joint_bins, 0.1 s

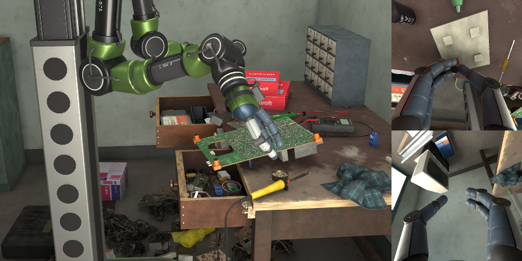R joints 33 -17 127 -31 -69 -94, 405 -465 225, 55 -15 -82, 26 96 0, 34, tips 0 -26 145, 12 25 146, -12 25 146. L joints 27 0 86 37 -100 72, 425 320 36, 0 0 -100, 10 -99 0, 2, tips 0 10 145, 12 -9 146, -12 -9 147. Torso joints 714. Base. Camera 198 -1480 637, 4 94 -34, 100 -4 -1

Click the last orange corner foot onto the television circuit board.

128 128 128 128 128 128 69 128 128 128 128 128 128 128 128 128 128 127 136 129 123 132 0 128 128 128 128 128 128 128 128 128 128 128 128 128
